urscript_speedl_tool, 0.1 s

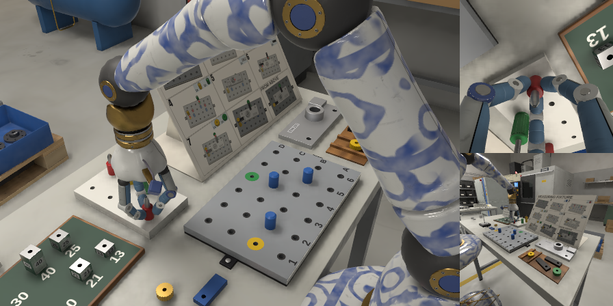R -154 546 573, 0 100 0, -100 0 7, 15, tips 0 -16 146, 12 7 146, -14 8 146. Base. Camera 593, 0 60 80, 100 1 0

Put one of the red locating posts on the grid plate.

speedl(in_tool([0.005, -0.001, -0.023, 0.00, 0.00, 0.00]), a=5)
rq_move(255)
set_thumb([0.000, 0.000, 0.000])
set_index([0.000, 0.000, 0.000])
set_middle([0.000, 0.000, 0.000])
set_base([0.000, 0.000, 0.00])
